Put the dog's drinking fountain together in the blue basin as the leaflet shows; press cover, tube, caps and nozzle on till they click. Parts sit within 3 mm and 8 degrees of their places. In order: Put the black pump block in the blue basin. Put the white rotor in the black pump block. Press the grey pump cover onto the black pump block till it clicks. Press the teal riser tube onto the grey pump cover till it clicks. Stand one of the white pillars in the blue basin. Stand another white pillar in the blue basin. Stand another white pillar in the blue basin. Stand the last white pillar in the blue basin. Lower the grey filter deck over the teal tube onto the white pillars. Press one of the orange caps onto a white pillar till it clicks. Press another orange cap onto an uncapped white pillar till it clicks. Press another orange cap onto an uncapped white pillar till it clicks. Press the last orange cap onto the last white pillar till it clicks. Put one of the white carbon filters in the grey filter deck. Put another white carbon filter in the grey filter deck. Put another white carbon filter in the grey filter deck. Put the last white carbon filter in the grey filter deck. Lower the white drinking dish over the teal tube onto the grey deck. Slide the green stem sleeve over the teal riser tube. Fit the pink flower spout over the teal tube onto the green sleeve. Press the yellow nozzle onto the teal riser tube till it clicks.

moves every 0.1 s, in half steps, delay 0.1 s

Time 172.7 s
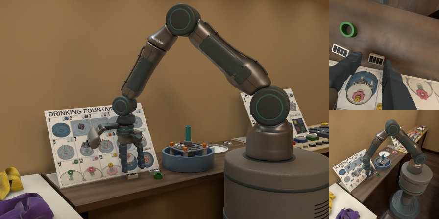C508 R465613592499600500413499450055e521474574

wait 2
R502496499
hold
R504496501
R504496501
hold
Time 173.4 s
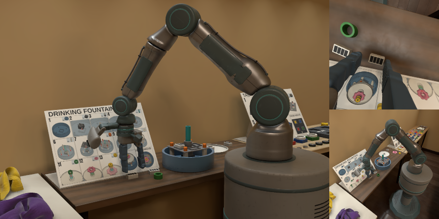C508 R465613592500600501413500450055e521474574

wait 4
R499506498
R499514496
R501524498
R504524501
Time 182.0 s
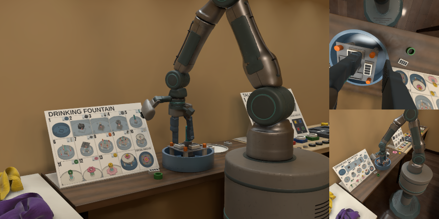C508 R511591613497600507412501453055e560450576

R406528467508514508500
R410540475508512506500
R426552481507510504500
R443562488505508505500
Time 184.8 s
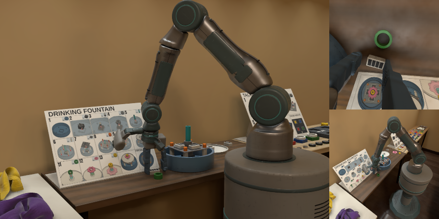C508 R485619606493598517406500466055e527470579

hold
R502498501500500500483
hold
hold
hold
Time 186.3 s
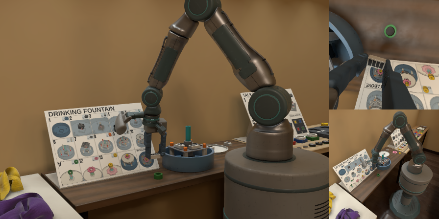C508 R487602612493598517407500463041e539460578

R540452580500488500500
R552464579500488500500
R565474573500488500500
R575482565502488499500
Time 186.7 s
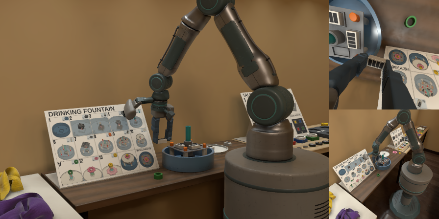C508 R494592629491598516411499455041e550456582

R578492551502488499500
R574504536501488498500
R558518524501492498500
R539530514
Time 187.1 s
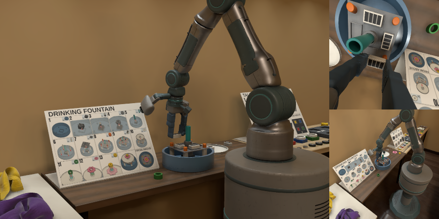C508 R510590640490598515415499447041e559454586

R520526505502498499500
R508516500
R503506497
hold
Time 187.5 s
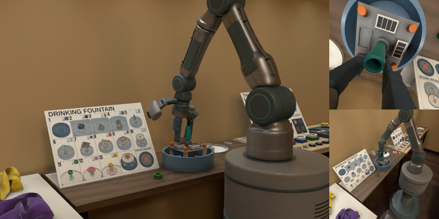C508 R516596643490598515417500445041e559456590

hold
hold
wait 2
R499498498
hold
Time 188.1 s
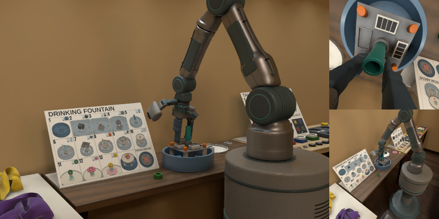C508 R516596642490598516416500445041e558456590

hold
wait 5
R502502499
R502504499
R501506498
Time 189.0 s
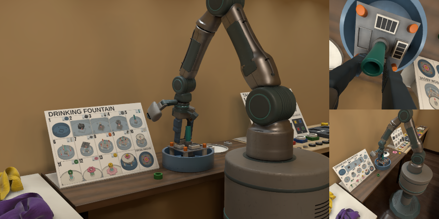C508 R516597642490598516416500445041e558456590

R501506498
hold
hold
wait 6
R502498499500500500506
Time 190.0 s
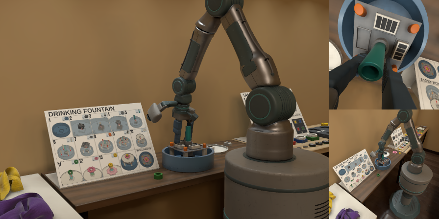C508 R516598642490598516416500445041e557457591

hold
hold
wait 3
R499494498
R499490496
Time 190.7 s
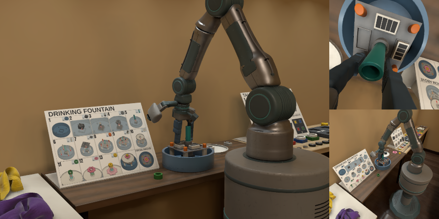C508 R516598642490598515416500445047e557457591

R499476498
R502462499500498500508
R510458508500494500500
R520462520498488499500
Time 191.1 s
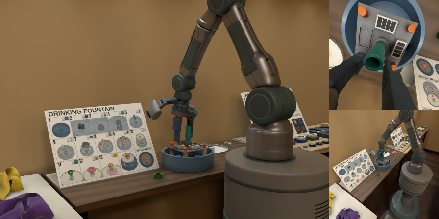C508 R515594642490598515417500445047e560455589

R535474536498478499500
R547484550498470499500
R557496557497466497500
R560504562497464497500
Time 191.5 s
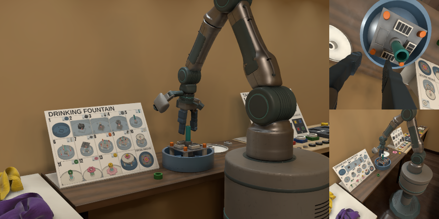C508 R522588650488599512426500433055e565453590

R560508562497462497500
R562512562498462494500
R562514562500462494500
R560516562501462496500
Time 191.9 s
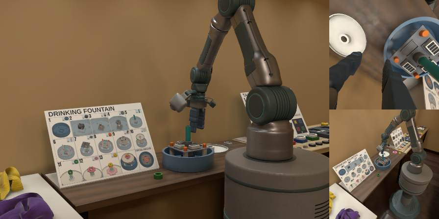C508 R535590663488599507448499415055e569457600

R560518562499462496500
R560518562498462494500
R561518564500462494500
R560518562502462493500
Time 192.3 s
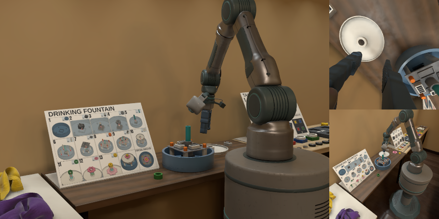C508 R548594677490599502474499403055e574463611

R562518562503462495500
R560518562501462496500
R560520562502462493500
R560520562502462493500
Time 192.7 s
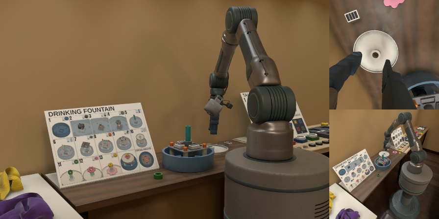C508 R562598691493600499503500400055e579471622

R560522562503464495500
R560524562503464495500
R558526561503464495500
R555528558505466495500
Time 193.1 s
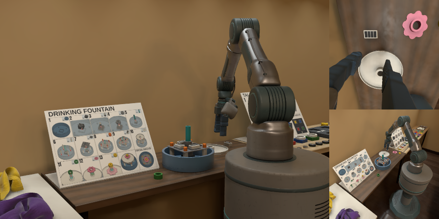C508 R575604705497600499531500405055e584481631

R548532549505472497500
R537534536503476497500
R522524521503486497500
R508514508503494497500
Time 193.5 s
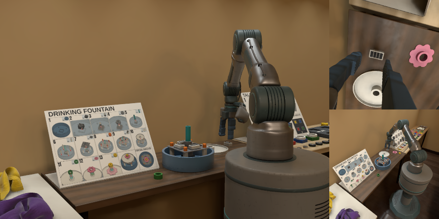C508 R586611716499600499551500414055e588492639

hold
hold
R499496498
hold
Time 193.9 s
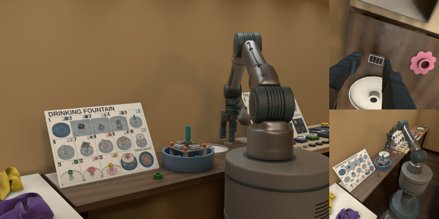C508 R587613718500600501554500416055e588493640

R499498498
hold
hold
hold
hold
hold
R499496496
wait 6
R503504497
R503512497
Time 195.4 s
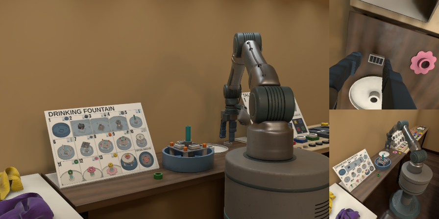C508 R587613718500600501554500416055e588493640

R501522498
R500524500
R498518501
R498508501
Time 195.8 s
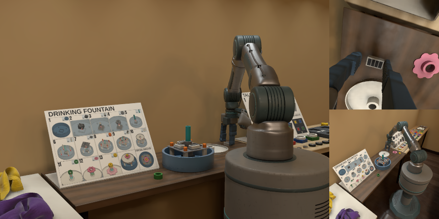C508 R587619718500600501554500416055e589496642

hold
hold
R499496498500500500483
hold
hold
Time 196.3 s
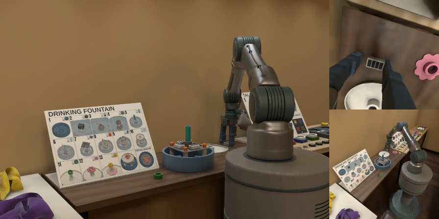C508 R587619718500600501554500416055e588497642

hold
hold
hold
R498486494
R494474487
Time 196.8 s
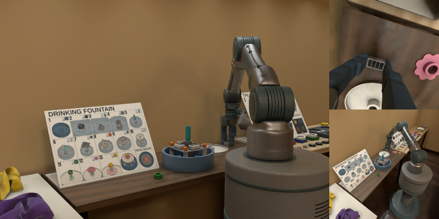C508 R587619718500600500554500416041e588497642

R484460471
R475452453
R461448432
R453452417
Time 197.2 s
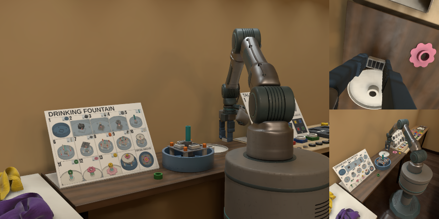C508 R582611711500600501554501416041e587489637

R449458410
R448464406
R445470405
R445472405
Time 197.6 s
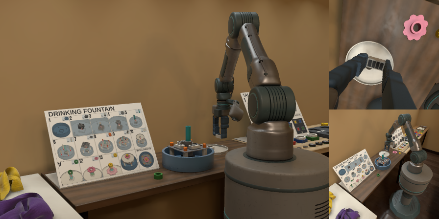C508 R571603692501600501554501416041e581474625

R445472405
R445474405496498501500
R445476405
R445476405
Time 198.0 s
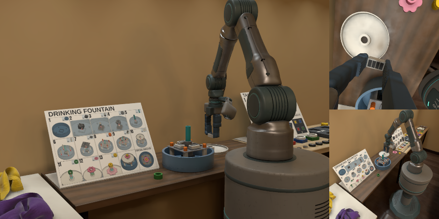C508 R559598672500600501554500416041e576464612

R445476403
R445476403
R446482407
R447488413
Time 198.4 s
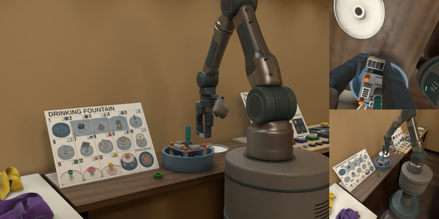C508 R547594652500600501554500416041e571456599

R457502427
R466512443
R480516464
R491512484
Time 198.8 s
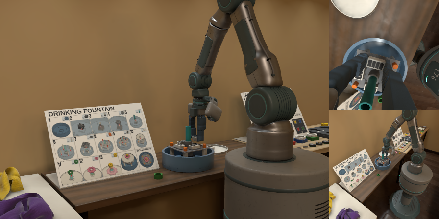C508 R539595638500600500554500416041e568453591

hold
R499500498
hold
hold
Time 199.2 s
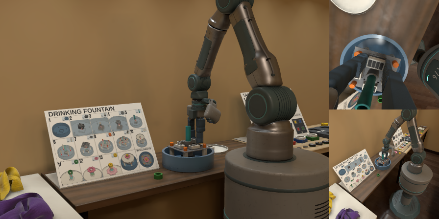C508 R538596637500600500554500416041e566454591

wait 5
R502498499
hold
hold
R501498498
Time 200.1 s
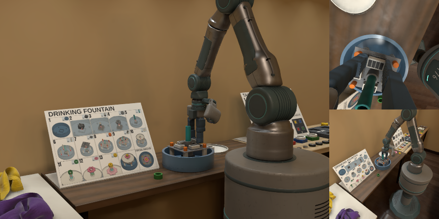C508 R538596637500600500554500416041e566454592

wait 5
R501500498502498501500
R499504498
R500506500
R500506500
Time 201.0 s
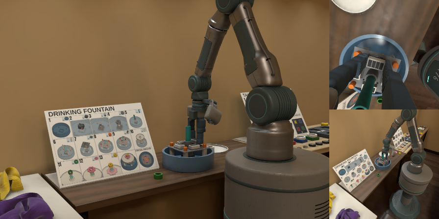C508 R538597637499600501555501417041e566454592

R502504499
R501504498
hold
R499500498
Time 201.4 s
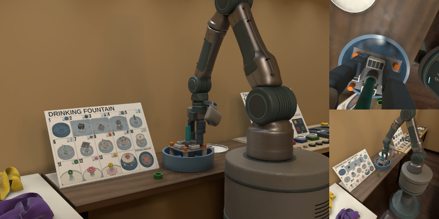C508 R538599638499600501555501417041e566455593

hold
hold
R501500498500500500506
hold
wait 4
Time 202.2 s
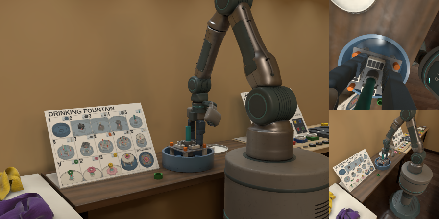C508 R538599638499600501555501417043e566455593

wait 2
R501496498
R503492495
R503478497
R503466503500500500506
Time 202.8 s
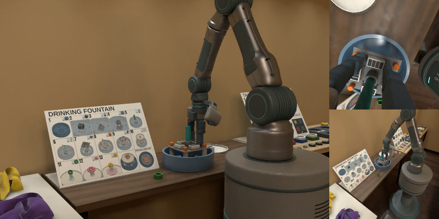C508 R538598637499600501555501417047e566454593

R507464517
R515472533
R523488556
R530502573
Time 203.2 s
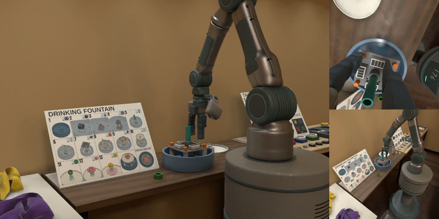C508 R540592641499600500555501417053e569452590

R535518584
R536526588
R536532588
R536534588
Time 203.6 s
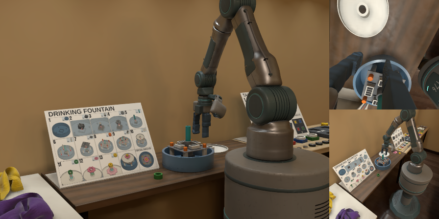C508 R547595659499600500555500417053e570458602

R536536586
R535536584
R532536578
R528536571
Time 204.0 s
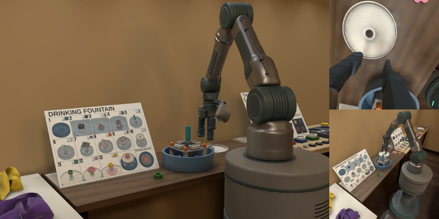C508 R555603678499600499555500417053e573468617

R524534560
R518530545
R511520526
R505510511
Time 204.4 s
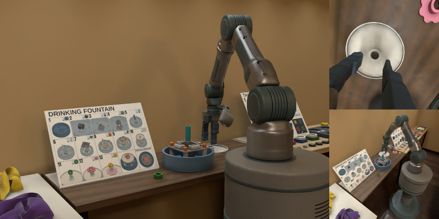C508 R560611691499600500555500417053e574477627

R501504502
hold
hold
hold
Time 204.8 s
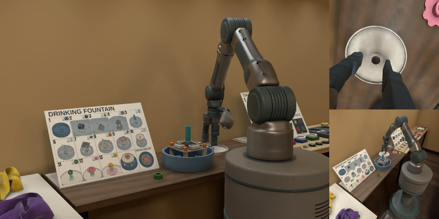C508 R561613693500600500555500417053e575479629

hold
hold
R499496498
hold
hold
R499496496
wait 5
R502506499
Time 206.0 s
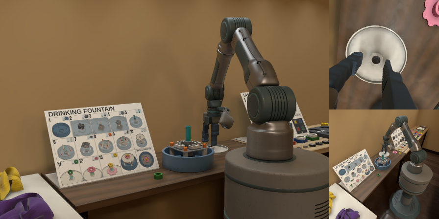C508 R561613693500600501555501417053e574479628

R502516499
R502522499
R498522501
R498518501
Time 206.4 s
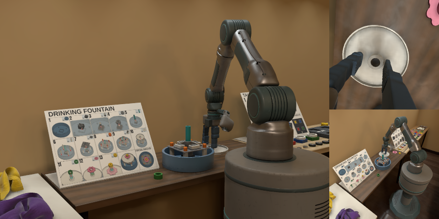C508 R561617693500600500555501417053e574481630

R498510501
hold
hold
R499498498500500500460
R499498498500500500460
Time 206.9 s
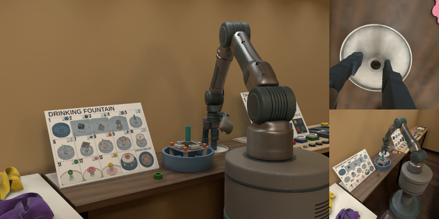C508 R561619694500600500555501417053e574483632

R501498498500500500460
R501496496500500500460
R499496496500500500490
R499496498502500499490
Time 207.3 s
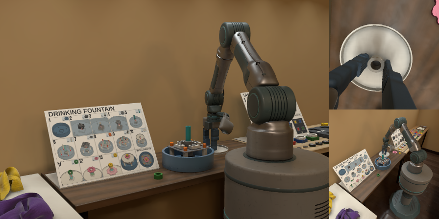C508 R561619694500600500555500417039e574483632

R499496498502500499490
hold
hold
hold
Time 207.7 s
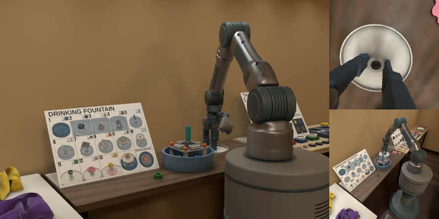C508 R560619694500600501555501417039e574483632

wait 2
R501486498
R501472498
R498448494
R495430491
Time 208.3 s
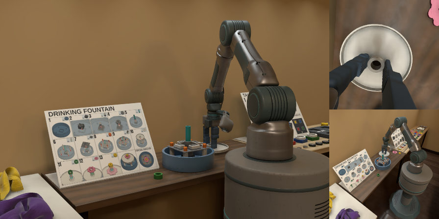C508 R561615694500600501555501417039e574482630

R491412482
R485404469
R479404454
R475412445
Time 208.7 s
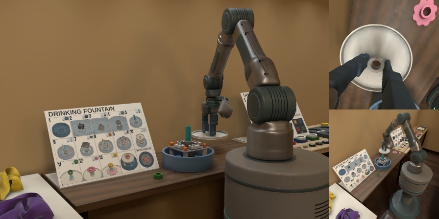C508 R558597689500600501555501417039e575471621

R468422434498500501500
R463432423
R459442416
R458450412
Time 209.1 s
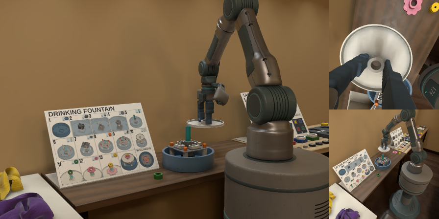C508 R551581674500600501555501416039e574459605

R457456408
R454462407
R454468405
R454474405
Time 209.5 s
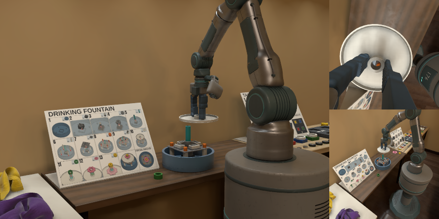C508 R541573655500600501555501416039e574451589

R455482409
R458492414
R467508430
R476520450
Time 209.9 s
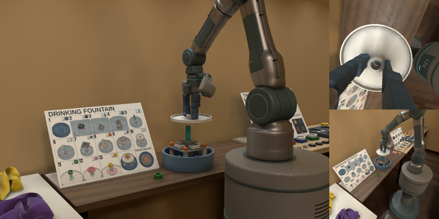C508 R532570637500600501555501417039e574447576

R486522473
R495516489
hold
hold
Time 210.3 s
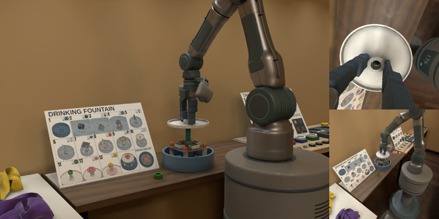C508 R529575632500600500555500417039e573447575

hold
R501498498
hold
hold
hold
hold
hold
hold
R502498499
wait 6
R501498498
R501502498
R499504498
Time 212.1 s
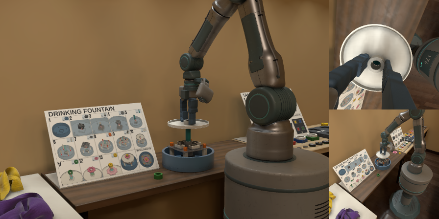C508 R530575632500600500555501417039e573447576

R499504498
R501504498
R502506499
R502504499
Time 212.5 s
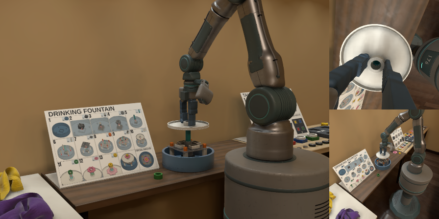C508 R529577632500600500555501417039e572447576

hold
hold
hold
R499506498
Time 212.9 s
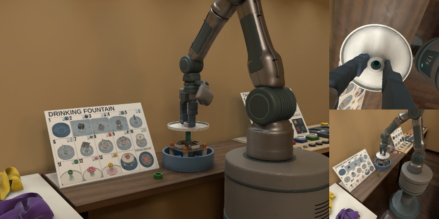C508 R530577632500600500555501417039e572448577

R499516498
R501532498
R501546498
R502548499
